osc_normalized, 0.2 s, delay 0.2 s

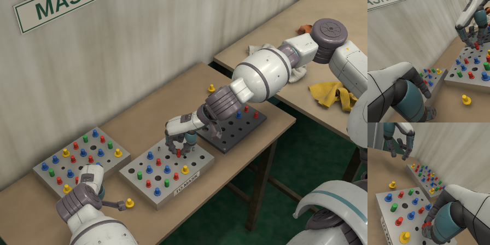R 651 266 924, 4 3 -100, 75 66 5, 0, tips 22 43 153, 24 72 155, 9 54 84. L 649 568 943, 20 -12 -97, -84 49 -23, 11, tips 21 -36 153, 23 -80 155, 9 -54 93. Base. Camera -91 840 2031, 54 -43 -72, -61 -79 1

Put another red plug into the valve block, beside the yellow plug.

[-0.002, 0.004, -0.023, 0.001, -0.004, 0.000, 1.00, 0.000, 0.000, 0.000, 0.000, 0.000, 0.000, 0.000, 0.000, 0.000, 0.000, 0.000, 0.000, 0.000, 0.000, 0.000, 0.82, 0.000, 0.000, 0.000, 0.000, 0.000, 0.000, 0.000, 0.000, 0.000, 0.000, 0.000, 0.000]
